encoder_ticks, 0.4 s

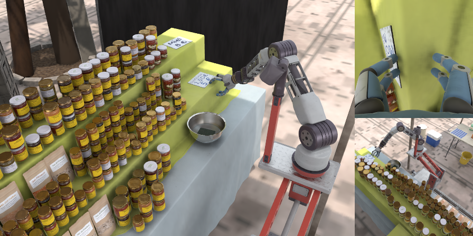R joints -54 47 94 107 29 49, 638 696 138, 1 81 -58, -1 -58 -81, 73, tips 18 -41 147, 18 48 147, -18 48 147, -18 -41 147. Torso joints 406. Base. Camera -1064 -131 1313, 67 44 -60, 53 -85 -3
1430,2577,3117,3262,2382,2605,73,18,-41,147,18,48,147,-18,48,147,-18,-41,147,406,0,0,2048

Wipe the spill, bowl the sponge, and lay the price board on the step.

1456,2492,3194,3177,2377,2664,95,18,-57,147,18,57,147,-18,58,147,-18,-57,147,406,0,0,2048
